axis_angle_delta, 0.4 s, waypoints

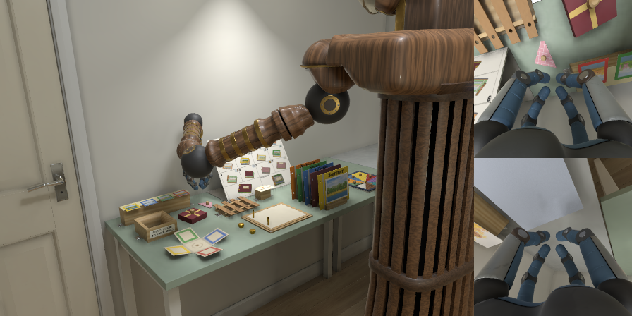R 361 -725 149, 21 -37 -91, 93 35 8, 24, tips 0 -22 179, 22 0 179, 0 22 179, -22 0 179. L 729 403 89, 0 0 -100, -60 80 0, 24, tips 0 22 179, 22 0 179, 0 -22 179, -21 0 179. Camera -760 1005 646, 85 -46 -27, -49 -87 -5

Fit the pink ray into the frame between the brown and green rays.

right position: 0.0 0.0 0.0; gripper: 2.4; index: 0.0 0.0 0.0; middle: 0.0 0.0 0.0; ring: 0.0 0.0 0.0
left position: -3.7 -1.7 -5.1; rotation: -0.16 0.49 -0.86 7.7; gripper: 2.4; thumb: 0.0 0.0 0.1; index: 0.0 0.0 0.0; middle: 0.0 0.0 0.1; ring: 0.0 0.0 0.0
